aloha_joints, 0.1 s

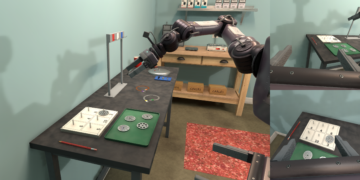R joints 53 120 -45 131 -41 -9 -57, 469 -451 261, 79 -14 -59, -16 -99 1, 94. L joints -11 15 13 134 -62 -6 -137, 442 73 192, 58 -81 -7, -81 -59 6, 110. Torso joints 648. Camera 709 350 495, -29 -89 -36, -95 31 2
[-0.191, 0.264, 0.221, 2.342, -1.088, -0.100, -2.387, 1.00, 0.918, 2.094, -0.780, 2.294, -0.720, -0.160, -0.988, 0.85, 0.648]

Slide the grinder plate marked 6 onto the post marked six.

[-0.193, 0.264, 0.222, 2.343, -1.088, -0.099, -2.387, 1.00, 0.790, 1.927, -0.696, 2.150, -0.849, -0.218, -0.955, 0.80, 0.648]
